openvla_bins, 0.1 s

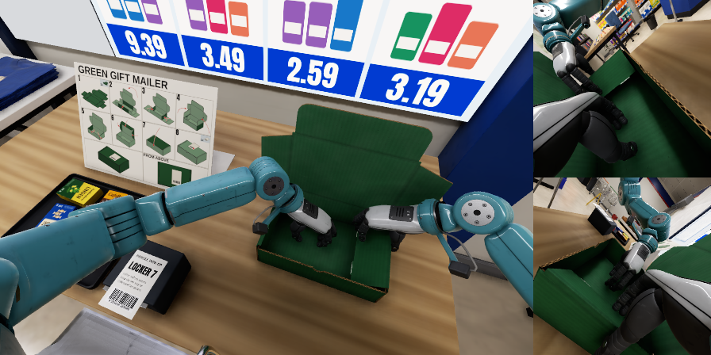R 226 133 585, -10 54 84, -91 -39 14, 54, tips 14 -15 122, 21 53 126, 4 55 125. L 103 150 628, 0 64 77, -99 -13 11, 35, tips 15 -23 124, 21 -73 125, 4 -74 125. Base. Head 19 50. Camera 595, 0 -64 -77

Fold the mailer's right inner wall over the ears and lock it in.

129 130 128 133 128 127 101 128 134 130 128 124 126 128 127 127 128 128 128 128 128 128 107 128 128 128 128 128 128 128 128 128 128 128 128 128 128
